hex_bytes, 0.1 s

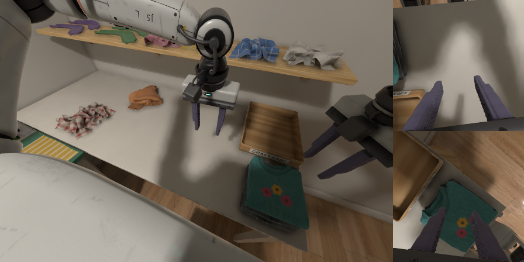R 311 311 156, 0 100 0, 11 0 -99, 48. L 36 320 289, 2 100 6, -95 0 32, 59. Base. Head 24 49. Camera 1282, 0 76 65, 100 0 0

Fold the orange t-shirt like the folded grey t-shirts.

7D47FB7FA80E7F379D9A98058828007F77DC8F6802800800800800800
